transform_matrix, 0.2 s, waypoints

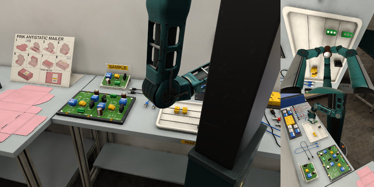R 9 -293 65, 0 0 -100, -12 99 0, 20, tips 0 -18 152, 16 9 151, -16 9 152. Base. Camera -211 431 534, 60 -64 -49, -73 -68 -1
matrix: -0.993 -0.117 -0.001 0.009 -0.117 0.993 -0.004 -0.293 0.001 -0.004 -1.000 0.065; gripper: 0.020; thumb: 0.000 -0.018 0.152; index: 0.016 0.009 0.151; middle: -0.016 0.009 0.152
base: 0.000 0.000 0.000

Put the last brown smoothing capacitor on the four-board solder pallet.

matrix: -0.979 -0.205 0.006 0.039 -0.205 0.979 0.020 -0.274 -0.010 0.018 -1.000 0.095; gripper: 0.005; thumb: 0.000 -0.008 0.147; index: 0.003 0.002 0.145; middle: -0.003 0.002 0.145
